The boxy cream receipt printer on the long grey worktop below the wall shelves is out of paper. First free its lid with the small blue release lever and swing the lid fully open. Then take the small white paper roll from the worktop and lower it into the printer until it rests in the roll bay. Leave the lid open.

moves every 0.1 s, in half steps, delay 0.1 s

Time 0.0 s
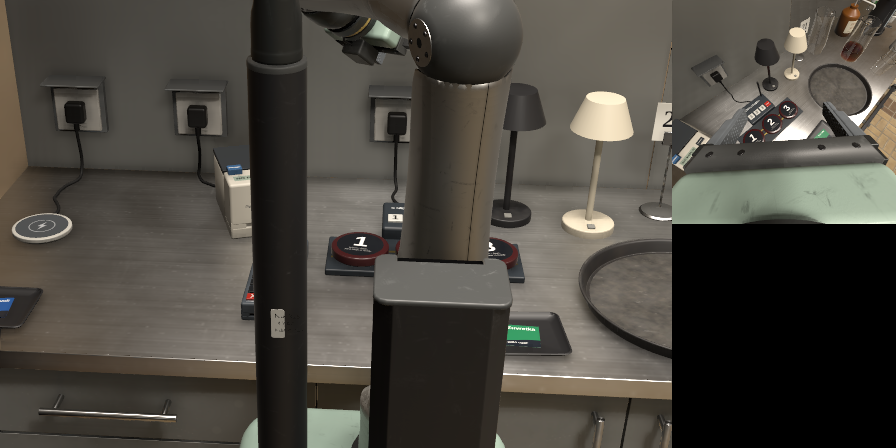C527 R528602576560561552571490430110e529559463

hold
B500495506
B500484521
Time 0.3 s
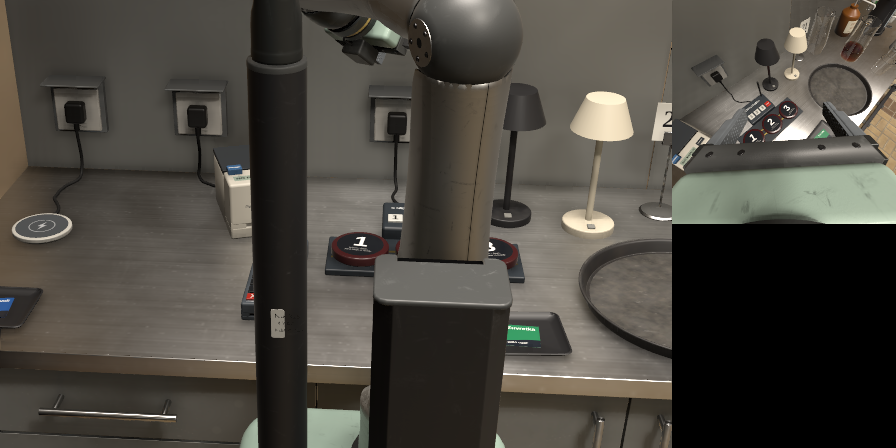C527 R528602576560561552571489431110e530559463

B500470538
B499461549
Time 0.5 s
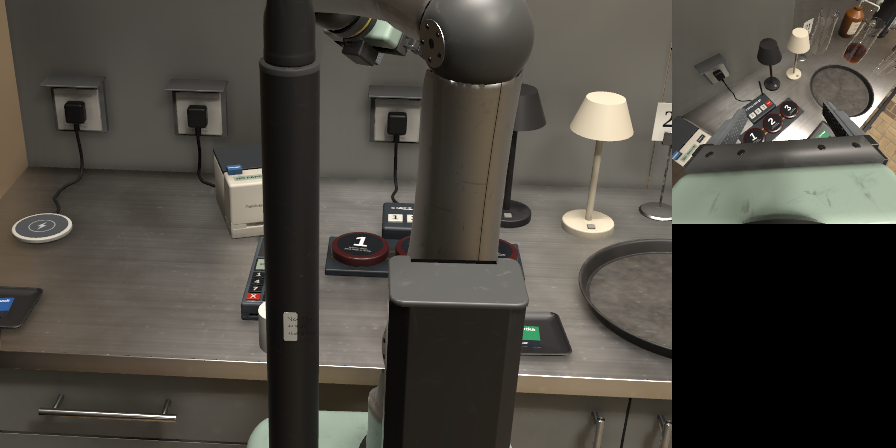C527 R528602576557561555575489435110e536559463

B497461549
B497470539
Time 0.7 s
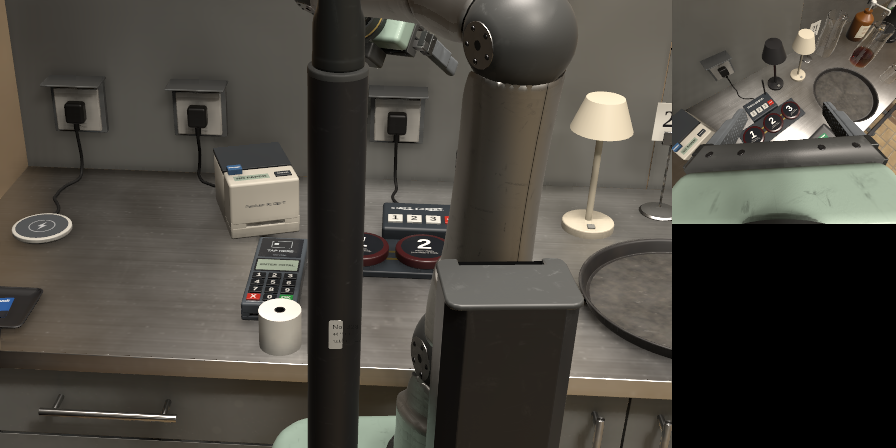C527 R529602575554561558579489439110e541559463

B498484521
hold
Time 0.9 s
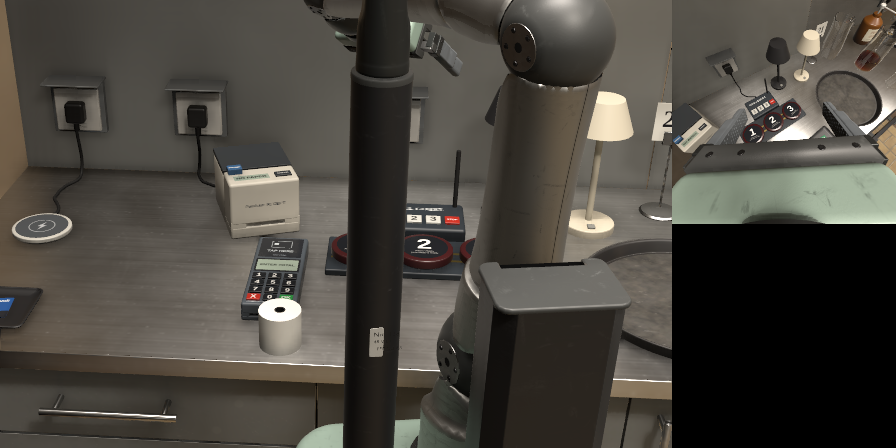C527 R529602574550561561582490443110e549559463

hold
hold
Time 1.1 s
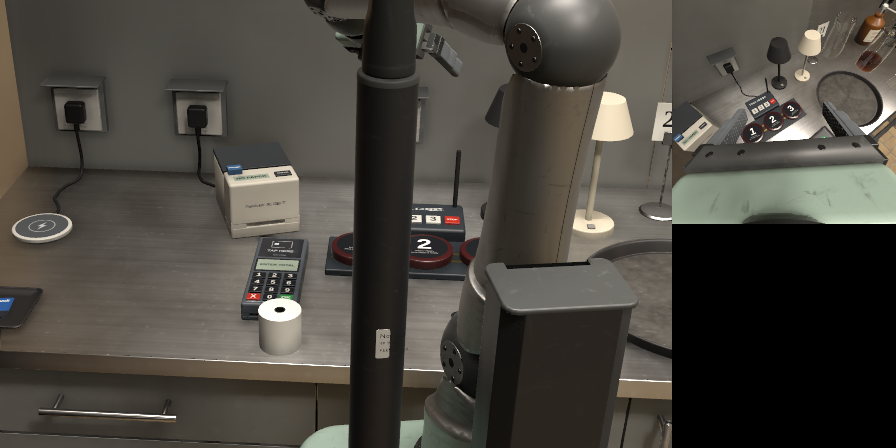C527 R529602573550561562582490444110e550559463

hold
hold
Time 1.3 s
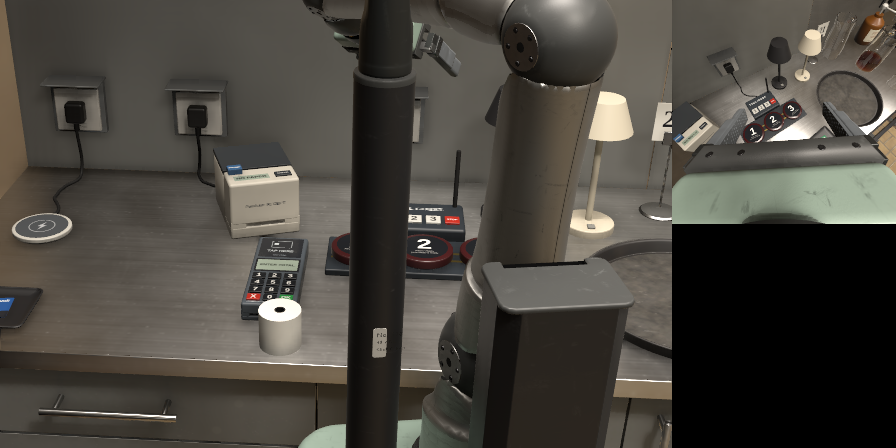C527 R529602573550561561582490444110e550559463

hold
R489508509505508511460
R473518520510516524460
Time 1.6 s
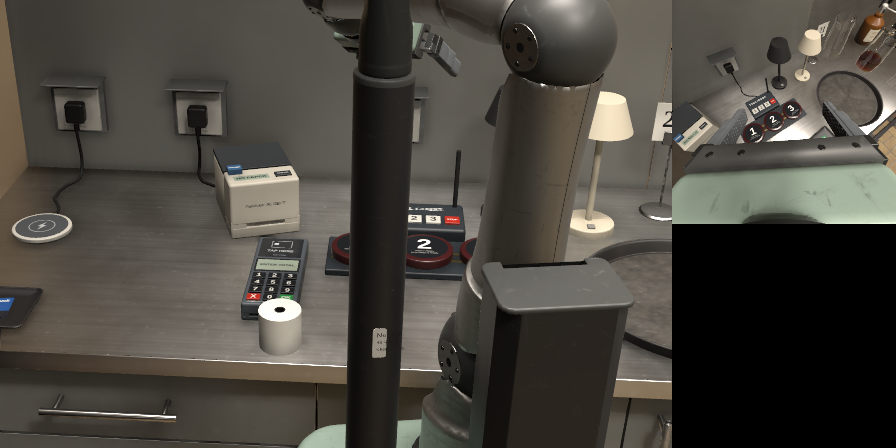C527 R529602574550561561581491443110e549559464

R457530533514524539460
R445538540517532549500
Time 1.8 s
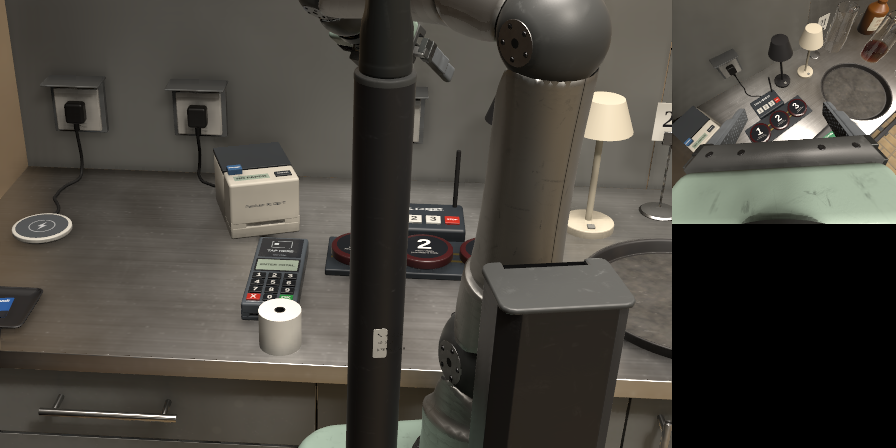C527 R526604576548563561579499438110e548559465

R440542543518536551500
R439542545516538553460
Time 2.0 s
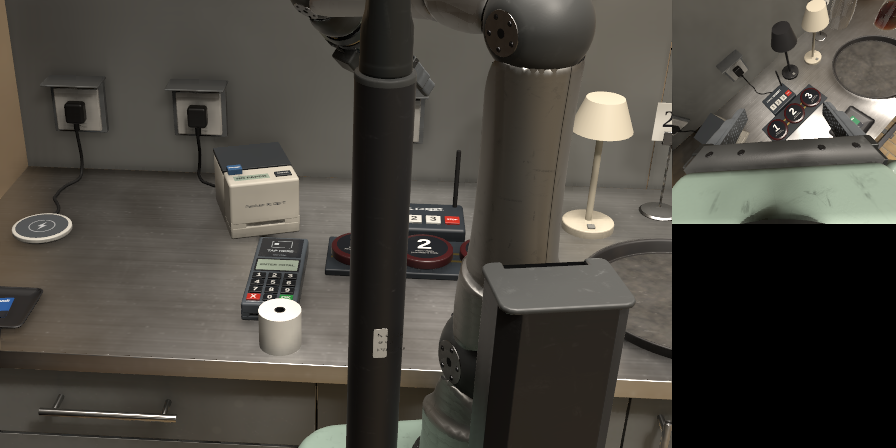C527 R520608580544568559569517430102e545558471

R441542546516540553460
R439542548515540552460
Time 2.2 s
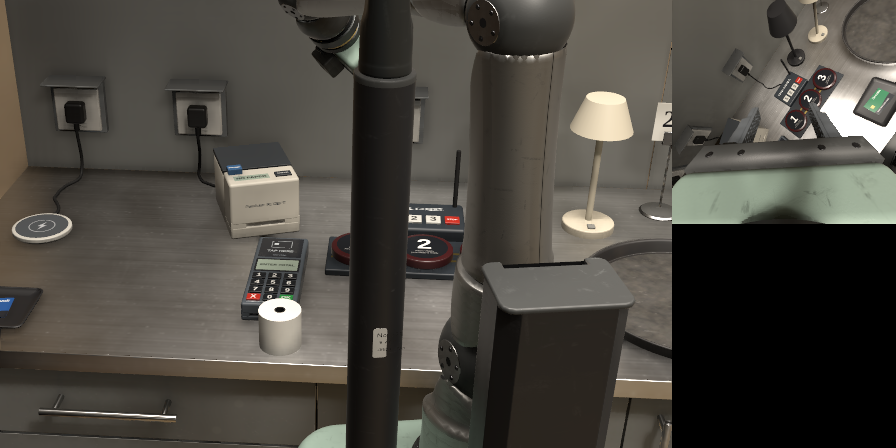C527 R513613585538572558553534422070e542558478

R438544547512540552460
R438544547510542551500
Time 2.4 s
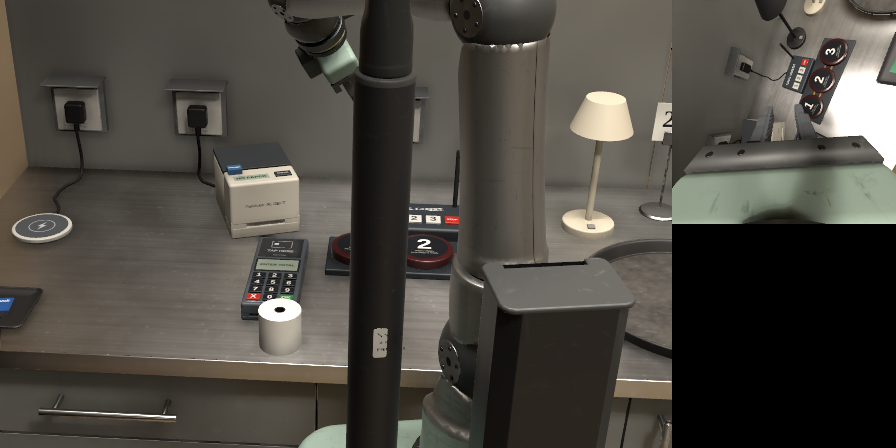C527 R507618590532576556532547418030e540558485

R438544547509544550500
R438544547506544551500
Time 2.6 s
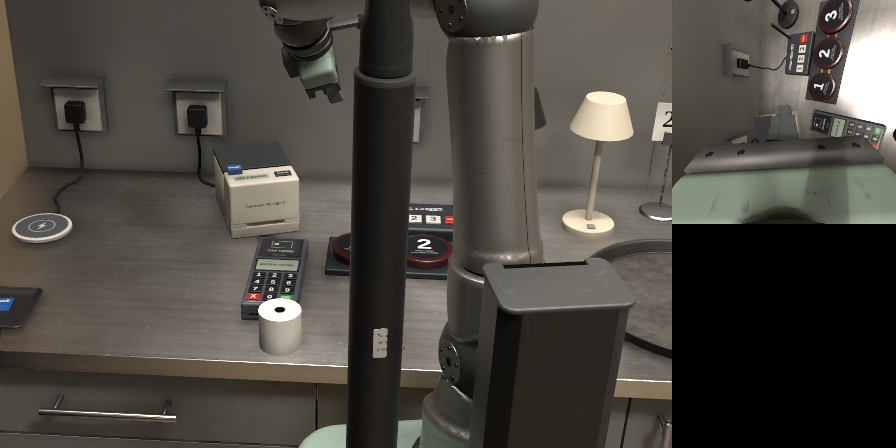C527 R500623596526580555508555417000e537559492

R441546546506544551500
R439548548504546549500
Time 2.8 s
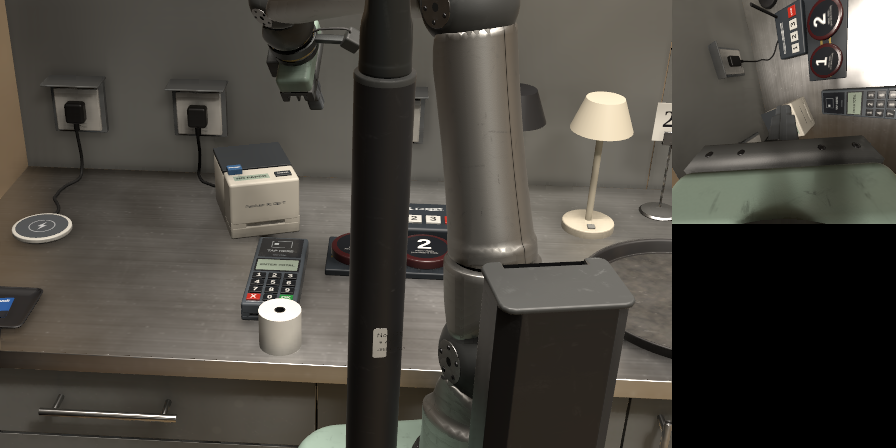C527 R491629602518583552476555420000e532562502

R438548549500548549500
R437550551498548548500
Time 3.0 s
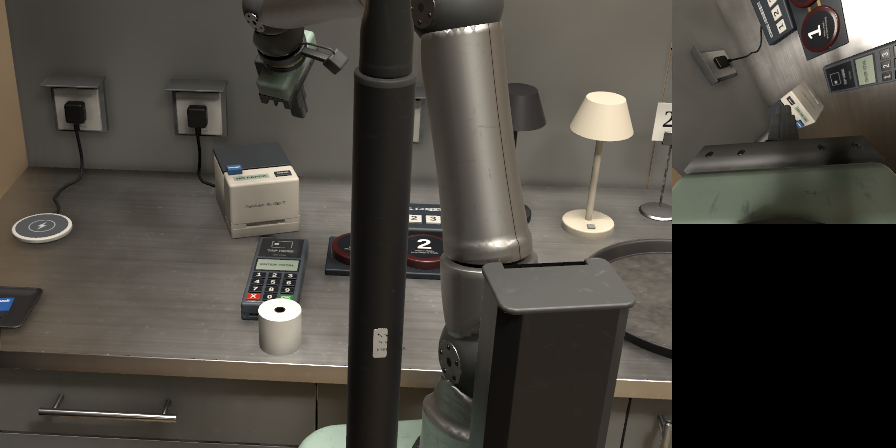C527 R486633606513585551458551425000e530563505

R436552553497546547500
R436556553495548545500
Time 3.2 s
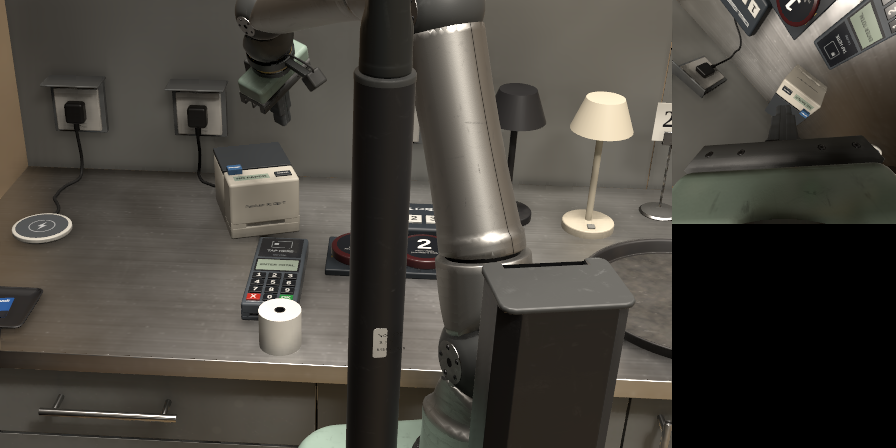C527 R479639612506587548436541435000e527566512

R438562557493548544500
R438562557493546544500
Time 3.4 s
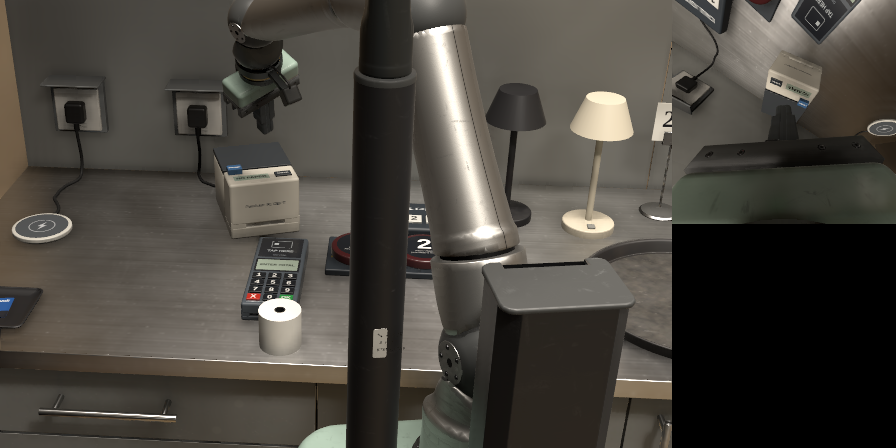C527 R472645618500589546419527448000e523570520

R451552546493536534500
R467538533496524524500
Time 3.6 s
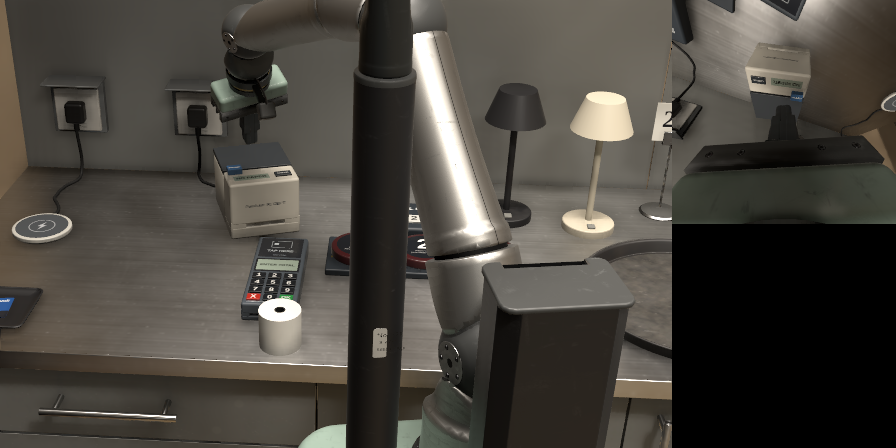C527 R465652624493590544408511463000e519576527

R483520517499512512500
hold
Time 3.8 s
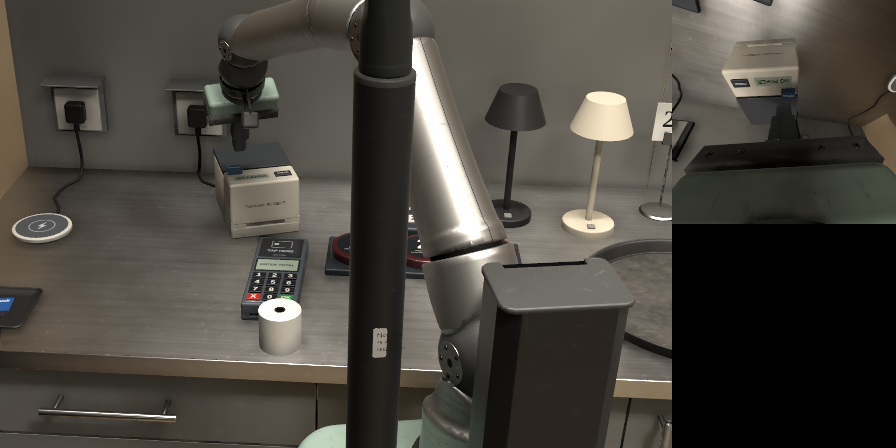C527 R461656628489590543404502473000e517579531

hold
R501498498500500500500
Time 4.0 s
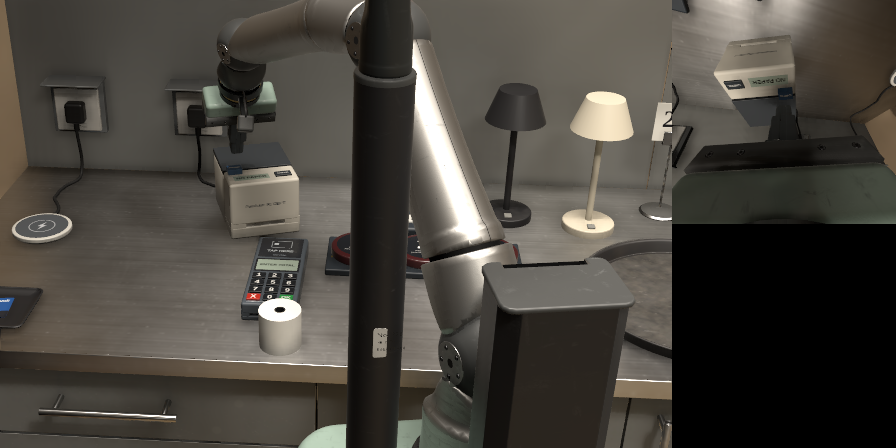C527 R460657629489590543403500474000e516580532

R500502500
R498516503
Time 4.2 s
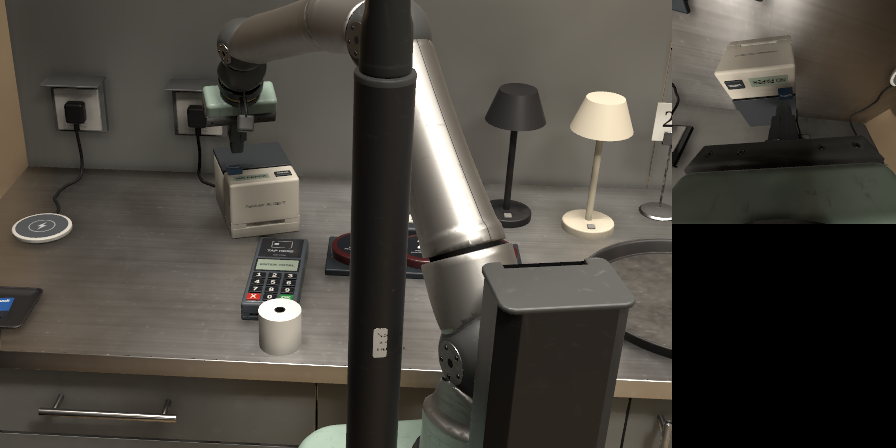C527 R460657629489590543403500474000e516580532

R495530507500498500500
R494534505
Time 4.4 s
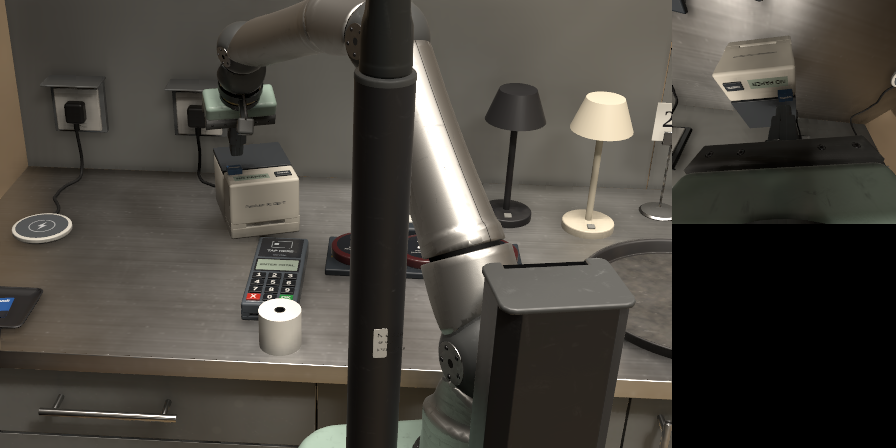C527 R460660629489590543404500474000e515581533

R496530502
R498522499
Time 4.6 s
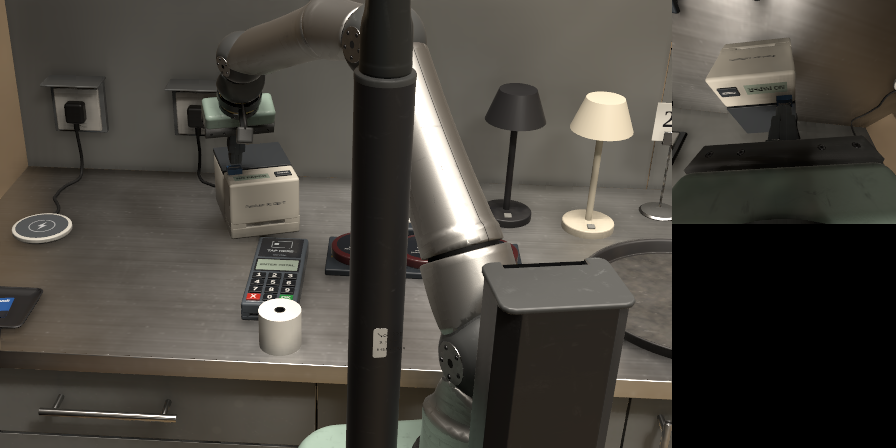C527 R459664630488590543404500473000e515582534

R502516497
R502514494
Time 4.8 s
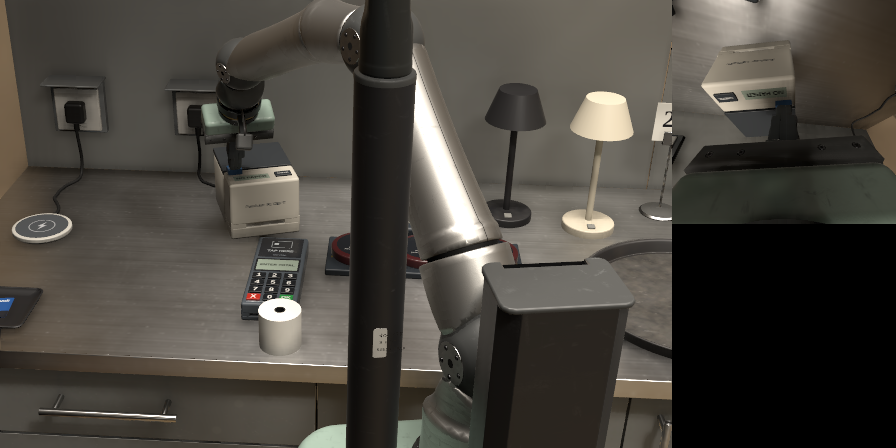C527 R459665629488590543404500473000e514583534

R502516494
R501514498
